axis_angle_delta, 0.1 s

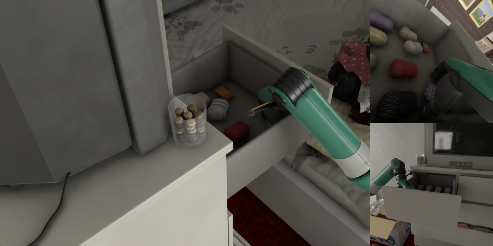R 492 -421 23, -13 2 -99, 9 -99 -4, 93, tips 21 1 153, 29 115 154, 5 114 154. Camera 725 447 934, 1 -71 -71, -99 7 -8

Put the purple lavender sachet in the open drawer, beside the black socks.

position: 0.1 -0.1 0.8; gripper: 9.3; thumb: 0.0 0.0 0.0; index: 0.0 0.0 0.0; middle: 0.0 0.0 0.0
